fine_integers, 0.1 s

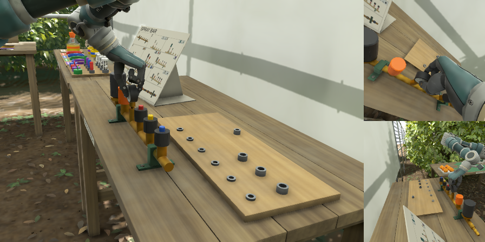R 459 19 131, 3 -1 -100, 99 -12 3, 5, tips 14 34 123, 15 62 125, 7 46 63, -10 43 55, -22 42 51. Base. Camera 143 -802 369, 48 81 -34, 87 -49 4
45884,1949,13079,23306,20698,187,498,1386,3357,12330,1545,6151,12469,653,4558,6260,-1037,4340,5541,-2211,4232,5061,0,0,0

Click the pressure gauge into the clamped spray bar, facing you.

45894,1895,12578,23266,20671,168,0,1901,6960,10535,2354,2514,10472,649,4521,6299,-1013,4285,5554,-2153,4181,5098,5,6,-3
